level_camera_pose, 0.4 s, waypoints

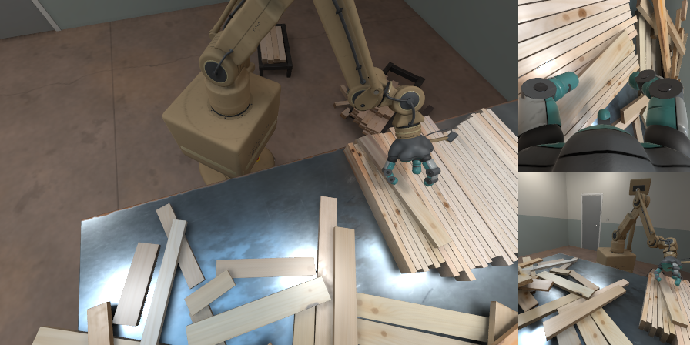R 449 588 275, 29 65 -70, -68 -38 -63, 75, tips 0 -48 119, 41 24 119, -41 24 119. Camera 717, 1 90 43, 100 -1 0
R612647319529565430432462437075t500500500i500500500m500500500

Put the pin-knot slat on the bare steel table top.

R613658317529564429432462437075
